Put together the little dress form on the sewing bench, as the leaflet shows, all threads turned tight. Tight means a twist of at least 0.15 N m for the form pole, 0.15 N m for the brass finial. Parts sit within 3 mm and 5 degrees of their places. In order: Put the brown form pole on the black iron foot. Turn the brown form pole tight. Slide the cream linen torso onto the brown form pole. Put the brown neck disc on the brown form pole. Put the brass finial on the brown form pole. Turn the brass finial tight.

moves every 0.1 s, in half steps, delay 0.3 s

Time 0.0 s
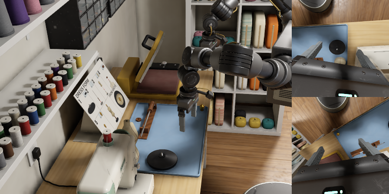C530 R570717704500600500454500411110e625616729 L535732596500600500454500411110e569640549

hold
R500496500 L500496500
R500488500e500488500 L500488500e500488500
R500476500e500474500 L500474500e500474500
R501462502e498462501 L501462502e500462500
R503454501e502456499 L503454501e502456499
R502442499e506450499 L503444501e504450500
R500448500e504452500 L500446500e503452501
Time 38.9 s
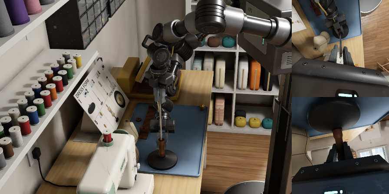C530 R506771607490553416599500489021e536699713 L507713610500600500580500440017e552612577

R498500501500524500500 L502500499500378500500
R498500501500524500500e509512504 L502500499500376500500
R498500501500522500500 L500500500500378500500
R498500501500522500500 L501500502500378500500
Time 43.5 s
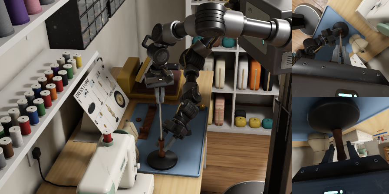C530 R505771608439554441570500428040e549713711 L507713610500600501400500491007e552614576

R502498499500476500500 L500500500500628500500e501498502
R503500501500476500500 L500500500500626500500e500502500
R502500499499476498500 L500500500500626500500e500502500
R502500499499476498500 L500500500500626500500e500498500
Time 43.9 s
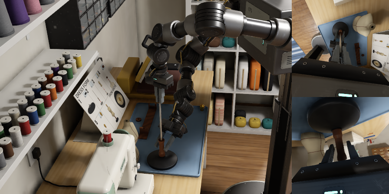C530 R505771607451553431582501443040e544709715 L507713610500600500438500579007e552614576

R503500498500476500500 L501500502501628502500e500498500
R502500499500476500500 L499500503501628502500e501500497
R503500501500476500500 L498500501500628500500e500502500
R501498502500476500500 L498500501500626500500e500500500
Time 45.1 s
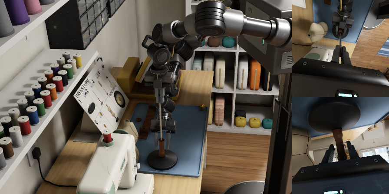C530 R506771607489554416599500487040e536699713 L507713610500600500595500468008e552613577

hold
hold
L500498500500500500500
R500502500500502500500 L500492500
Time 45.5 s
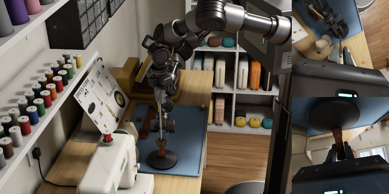C530 R506771607491553416600500490022e536698713 L507713610500600500563500422024e552610580

R500502500500514500500 L500458500
R498502501500528500500 L497422499500496500515
R498502501500536500500 L488404500504476502500
R498502501500536500500 L477414500505454504500
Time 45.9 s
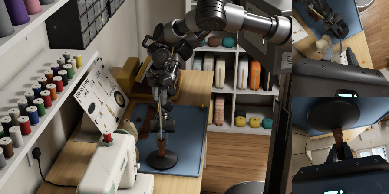C530 R506771607491554416599500489021e536699713 L507712610500600500562500422040e553608580

R498502501500536500500 L458444497506440506500
R498502501500536500500 L440476497508434505500
R498500501500538500500 L425512499510426505500
R498500501500538500500e525526487 L416538500510418505500
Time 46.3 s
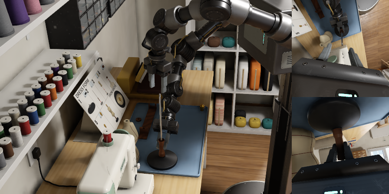C530 R506771607474554420595501469021e539703716 L504696610498600502574503433055e557600579

R498500501500538500500 L420562500513414506500
R498500501500538500500 L426574501515410505500
R497500502500538500500 L437588501518408503500
R498500504500538500500 L447594502518410503500
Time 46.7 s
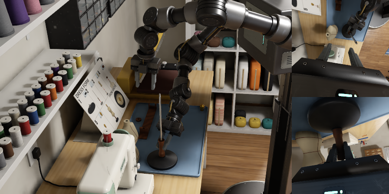C530 R505771607455554429585501447021e544708715 L490696610493600505597508478055e552609582

R498500504498538501500 L460594503518414503500
R499500503500540500500e526516454 L472590503518420503500
R499500503500540500500 L483574503517436501500
R499500503500536500500 L492552502513456502500
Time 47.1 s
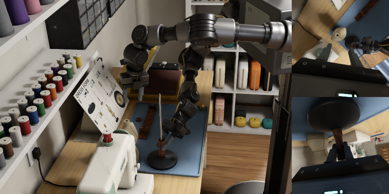C530 R505771608439554442569500427021e550713711 L477712610486598511591508541055e547629586

R499500503500524500500 L497530502507472500500
L499516503503484501500
L499506503
hold
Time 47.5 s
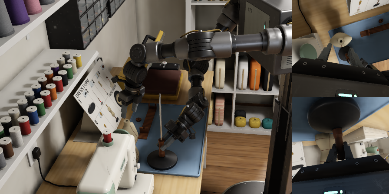C530 R504771608426554459548500413021e555716702 L473727611480597514563501578055e546643586

hold
hold
hold
R503500501500502500529 L494522509
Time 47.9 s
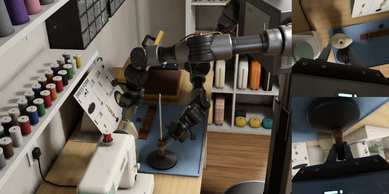C530 R504771608425554462545500411021e556716700 L473730611479597514557501582055e546645586

L485544514
L486558516
R498500501 L486548511501500502460
L493530507501500502460
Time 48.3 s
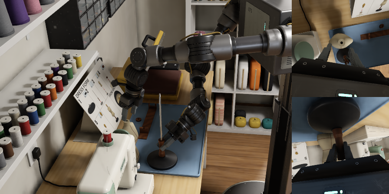C530 R504771608425554462545500411026e556716700 L472733611479597514557500582055e546650592

L497510502500500500460
L499500498500500500460
L500500500500500500471
hold
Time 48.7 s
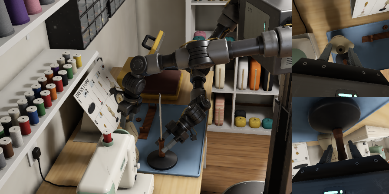C530 R504771609424554463544500410050e556716700 L470741614479597514557500582044e547657599

R504494502
R520472509
R539446518506498501500
R557432531529492498500
